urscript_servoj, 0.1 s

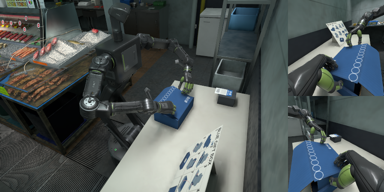R joints 70 59 -90 108 109 -29 -4, 430 -106 124, -23 48 -85, 76 64 16, 42, tips 14 17 125, 21 75 125, 4 73 125, -12 70 121, -28 71 109. L joints 52 60 -66 107 102 -40 -4, 431 126 122, -23 -47 -85, -75 64 -15, 43, tips 16 -18 124, 21 -77 125, 4 -76 125, -12 -78 122, -28 -79 109. Torso joints 438. Base. Camera 813 -859 870, -47 65 -60, 84 54 -7
servoj([1.2250, 1.0380, -1.5666, 1.8929, 1.8981, -0.5076, -0.0659]) # right
rq_move(144) # right
set_thumb([0.014, 0.017, 0.125]) # right
set_index([0.021, 0.075, 0.125]) # right
set_middle([0.004, 0.073, 0.125]) # right
set_ring([-0.012, 0.070, 0.121]) # right
set_little([-0.028, 0.071, 0.109]) # right
servoj([0.9025, 1.0412, -1.1542, 1.8743, 1.7877, -0.7013, -0.0714]) # left
rq_move(140) # left
set_thumb([0.016, -0.018, 0.124]) # left
set_index([0.021, -0.077, 0.125]) # left
set_middle([0.004, -0.076, 0.125]) # left
set_ring([-0.012, -0.078, 0.122]) # left
set_little([-0.028, -0.079, 0.109]) # left
set_torso([0.438])
set_base([0.000, 0.000, 0.0000])

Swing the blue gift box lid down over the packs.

servoj([1.2314, 1.0414, -1.5598, 1.8893, 1.9087, -0.5235, -0.0662]) # right
rq_move(148) # right
set_thumb([0.015, 0.019, 0.125]) # right
set_ring([-0.013, 0.070, 0.122]) # right
set_little([-0.028, 0.072, 0.109]) # right
servoj([0.9121, 1.0426, -1.1480, 1.8695, 1.7973, -0.7156, -0.0713]) # left
rq_move(137) # left
set_thumb([0.015, -0.017, 0.124]) # left
set_index([0.021, -0.076, 0.125]) # left
set_middle([0.004, -0.077, 0.125]) # left
set_ring([-0.013, -0.078, 0.122]) # left
set_base([0.000, 0.000, 0.0001])
